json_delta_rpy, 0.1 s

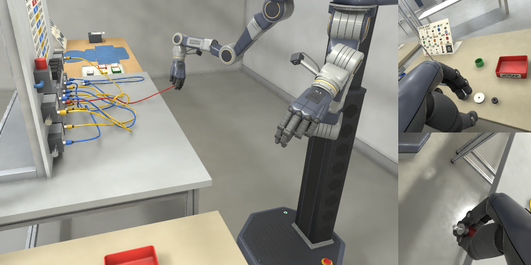R 410 -580 886, 15 -31 -94, 16 94 -29, 0, tips 15 44 122, 24 49 125, 5 48 123, -10 43 56, -22 42 51. L 412 452 1103, 32 -8 -94, -78 -60 -21, 27, tips 15 -26 124, 23 -68 125, 6 -68 126, -10 -41 66, -22 -39 60. Base. Camera 843 1095 1492, -28 -85 -45, -95 31 1

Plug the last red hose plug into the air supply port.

{"right": {"position": {"x": 3.0, "y": -2.4, "z": 3.4}, "rotation": {"roll": 0.0, "pitch": 0.1, "yaw": -1.0}}}
